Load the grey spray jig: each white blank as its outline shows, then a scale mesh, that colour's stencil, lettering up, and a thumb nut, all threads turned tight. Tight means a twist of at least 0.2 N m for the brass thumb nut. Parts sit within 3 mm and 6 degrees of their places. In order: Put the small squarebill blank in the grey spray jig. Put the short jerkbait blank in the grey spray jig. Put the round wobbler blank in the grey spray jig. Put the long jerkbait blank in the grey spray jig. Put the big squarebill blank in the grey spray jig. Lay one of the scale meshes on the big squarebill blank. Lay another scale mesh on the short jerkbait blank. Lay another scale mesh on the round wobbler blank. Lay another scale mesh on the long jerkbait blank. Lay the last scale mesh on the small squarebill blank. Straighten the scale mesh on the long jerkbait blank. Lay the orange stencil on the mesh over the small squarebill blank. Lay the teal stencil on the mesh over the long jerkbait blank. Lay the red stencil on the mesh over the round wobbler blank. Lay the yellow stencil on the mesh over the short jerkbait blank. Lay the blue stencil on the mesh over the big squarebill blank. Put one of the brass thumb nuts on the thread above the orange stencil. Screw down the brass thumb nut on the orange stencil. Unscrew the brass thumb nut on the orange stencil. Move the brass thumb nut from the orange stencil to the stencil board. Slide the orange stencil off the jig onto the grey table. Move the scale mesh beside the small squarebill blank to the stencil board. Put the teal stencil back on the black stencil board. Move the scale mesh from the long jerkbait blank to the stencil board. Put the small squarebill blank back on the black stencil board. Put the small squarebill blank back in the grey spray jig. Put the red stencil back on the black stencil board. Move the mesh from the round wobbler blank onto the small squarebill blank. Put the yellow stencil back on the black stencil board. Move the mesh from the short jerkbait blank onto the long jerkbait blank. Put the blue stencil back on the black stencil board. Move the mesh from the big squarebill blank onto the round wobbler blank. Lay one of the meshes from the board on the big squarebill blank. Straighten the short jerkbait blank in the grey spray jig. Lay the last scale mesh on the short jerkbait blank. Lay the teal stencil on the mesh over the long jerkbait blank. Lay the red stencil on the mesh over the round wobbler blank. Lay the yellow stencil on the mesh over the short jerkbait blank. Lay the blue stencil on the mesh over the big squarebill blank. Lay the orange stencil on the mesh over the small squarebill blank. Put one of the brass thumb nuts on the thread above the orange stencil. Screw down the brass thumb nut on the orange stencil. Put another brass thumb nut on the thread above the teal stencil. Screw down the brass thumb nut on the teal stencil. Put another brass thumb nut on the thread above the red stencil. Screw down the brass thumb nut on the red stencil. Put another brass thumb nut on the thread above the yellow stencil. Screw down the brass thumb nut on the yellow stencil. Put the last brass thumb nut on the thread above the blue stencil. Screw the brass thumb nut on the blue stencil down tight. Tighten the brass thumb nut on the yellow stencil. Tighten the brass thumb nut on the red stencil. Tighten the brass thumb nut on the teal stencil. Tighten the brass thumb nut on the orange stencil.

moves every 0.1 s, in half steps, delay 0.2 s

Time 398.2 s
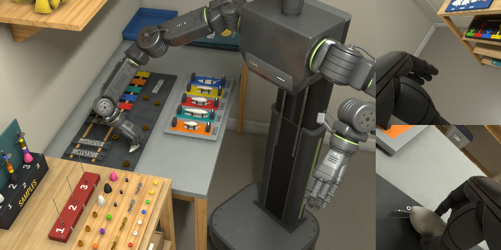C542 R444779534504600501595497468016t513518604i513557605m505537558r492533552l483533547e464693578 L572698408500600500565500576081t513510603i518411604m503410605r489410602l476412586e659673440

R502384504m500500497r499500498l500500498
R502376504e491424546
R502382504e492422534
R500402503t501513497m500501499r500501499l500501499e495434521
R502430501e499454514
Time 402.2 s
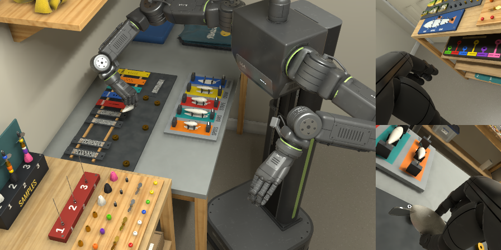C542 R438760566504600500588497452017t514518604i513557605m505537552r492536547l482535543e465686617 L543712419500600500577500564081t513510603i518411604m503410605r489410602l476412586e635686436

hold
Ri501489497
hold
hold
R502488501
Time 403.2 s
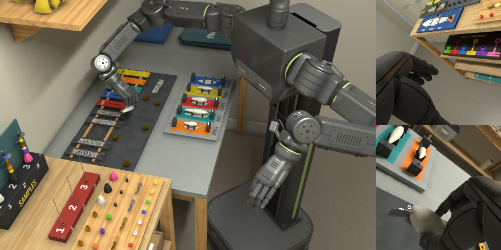C542 R439758566504600500587497451017t514518604i512557605m505537552r492536547l482535543e466686620 L543714419500600500577500564081t513510603i518411604m503410605r489410602l476412586e635689436

R579504568500526500500
R594506581502534501500
R602506585502540501500 L503498502
R602506585502542501500t499513497
R601506582500546500500e630502600
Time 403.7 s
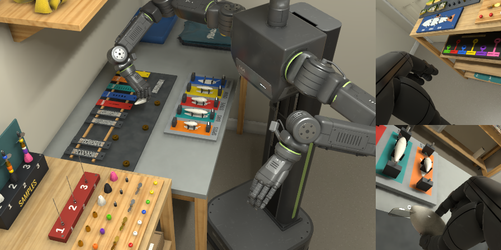C542 R455759580502600500576498436017t514518604i512557605m505537552r492536547l482535543e480684641 L543714420500600500577500564081t513510603i518411604m503410605r489410602l476412586e635688436

R600506581501548498500e644506591
R598506579501550498500e650502580
R596506578501550498500e656496565
R597506581503550500500e659490547
R595504580503550500500e664484534
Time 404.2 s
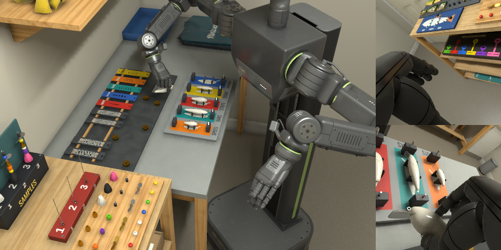C542 R476760598502600500549499413017t512518604i512557605m505537552r492536547l482535543e510685660 L543714419500600500577500564081t513510603i518411604m503410605r489410602l476412586e635689436

R596504578503550500500e666478518
R598506579503548500500e663474501
R598506582501546498500e651460487
R600508583501546498500e627434476
R602508585501542498500e597416469
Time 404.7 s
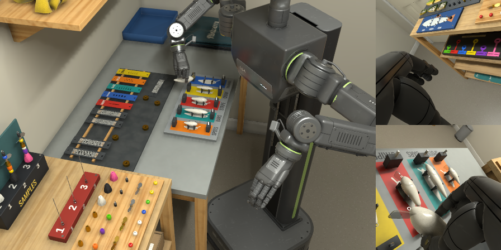C542 R496761615502600501514501401017t512518604i512557605m505537552r492536547l482535543e546680664 L543714420500600500577500564081t513510603i518411604m503410605r489410602l476412586e635688436

R599510585504538498500e576414467
R584520574504532498500e549432474
R568528560503524500500e522456484
R542534538501514498500t502512497e491480498
R520534520e474494508
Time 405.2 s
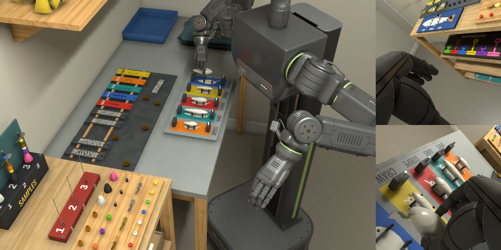C542 R515765632503600501487502401017t512518604i512557605m505537552r492536547l482535543e561665659 L544714419500600500577500564081t513510603i518411604m503410605r489410602l476412586e635689436

R505526506501502498500e476500509
Re484500505
hold
hold
hold
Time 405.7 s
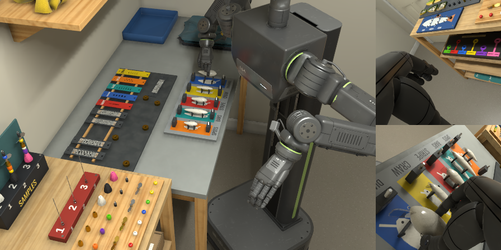C542 R518770635503600502484502401017t513518604i512557605m505537552r492536547l482535543e558665660 L543714420500600500577500564081t513510603i518411604m503410605r489410602l476412586e635689436

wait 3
R498500499
hold
hold
R497506500
R496512502
R496520502
